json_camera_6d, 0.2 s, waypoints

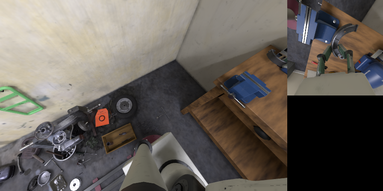R 673 -152 448, -1 40 91, 41 -83 37, 24. Base. Camera 1423, 0 -40 -92
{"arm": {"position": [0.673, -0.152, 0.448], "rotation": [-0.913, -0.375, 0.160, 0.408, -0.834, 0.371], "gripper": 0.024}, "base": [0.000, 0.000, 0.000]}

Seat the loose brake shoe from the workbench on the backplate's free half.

{"arm": {"position": [0.672, -0.152, 0.447], "rotation": [-0.913, -0.375, 0.160, 0.407, -0.835, 0.370], "gripper": 0.000}, "base": [-0.017, 0.000, 0.044]}
